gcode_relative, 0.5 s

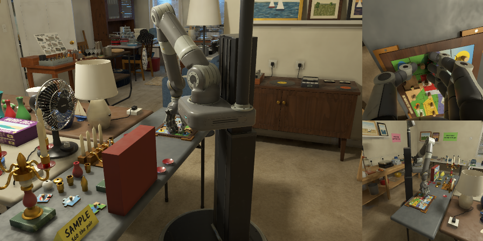R 102 -381 38, 1 -1 -100, 64 -77 1, 24, tips 0 -25 176, 30 22 178, 0 22 178, -30 22 178. Base. Camera 480 1321 722, -22 -92 -34, -97 24 -2

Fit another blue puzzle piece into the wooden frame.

G91 G1 X4.3 Y2.9 Z18.1 A0.0 B0.0 C0.9 S24.2
